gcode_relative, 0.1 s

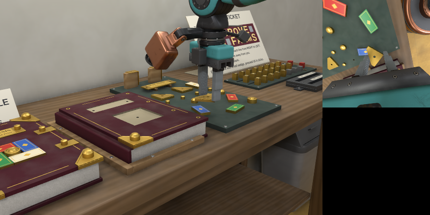R 606 37 60, 0 -1 -100, -97 22 0, 41. Base. Camera 78 704 315, 68 -65 -32, -69 -72 -1

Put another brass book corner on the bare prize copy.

G91 G1 X-8.2 Y14.5 Z2.6 A0.2 B0.1 C8.3 S36.7
